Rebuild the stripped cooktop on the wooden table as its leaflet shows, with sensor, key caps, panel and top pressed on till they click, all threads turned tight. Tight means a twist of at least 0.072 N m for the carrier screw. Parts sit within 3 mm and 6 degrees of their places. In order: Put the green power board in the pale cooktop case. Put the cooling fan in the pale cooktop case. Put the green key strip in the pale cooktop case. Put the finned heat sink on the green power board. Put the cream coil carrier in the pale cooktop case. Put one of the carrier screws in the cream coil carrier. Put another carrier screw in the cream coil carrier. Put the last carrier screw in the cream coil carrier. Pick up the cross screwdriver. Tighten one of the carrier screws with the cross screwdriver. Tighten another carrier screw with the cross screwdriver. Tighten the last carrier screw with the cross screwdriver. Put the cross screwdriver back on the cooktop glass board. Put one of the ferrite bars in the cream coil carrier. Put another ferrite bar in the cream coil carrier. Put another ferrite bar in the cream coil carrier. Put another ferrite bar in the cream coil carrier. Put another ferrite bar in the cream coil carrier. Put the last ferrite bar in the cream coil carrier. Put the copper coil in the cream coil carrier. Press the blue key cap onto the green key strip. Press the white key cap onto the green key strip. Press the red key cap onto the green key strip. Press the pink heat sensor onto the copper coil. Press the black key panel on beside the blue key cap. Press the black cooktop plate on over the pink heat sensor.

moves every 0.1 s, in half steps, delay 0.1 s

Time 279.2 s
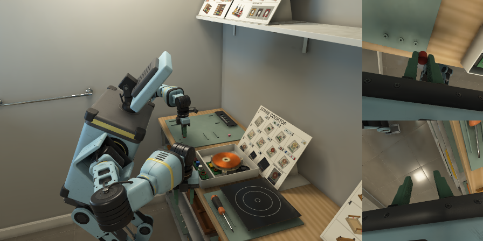C524 R497678453500600500600500501044e449626392 L498692612500600501528501404018e455634675

L532500398
L530500400e598468428
L530500398
L530500396
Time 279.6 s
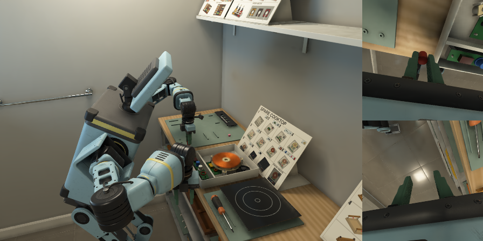C524 R497678453500600500600500501044e449626392 L504692589499600501528501404018e479627661

L530500396
L530500398e568488406
L530500400e558490403
L530500398e550492403
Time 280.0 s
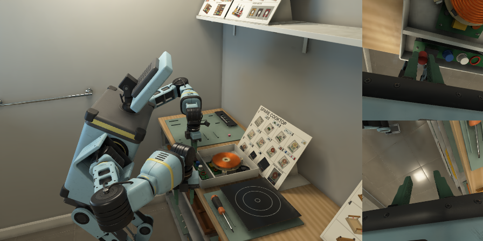C524 R497678453500600500600500501044e449626392 L511692566499600501529501404018e497624640

L528500399
L528498399
L527504405
L520518435
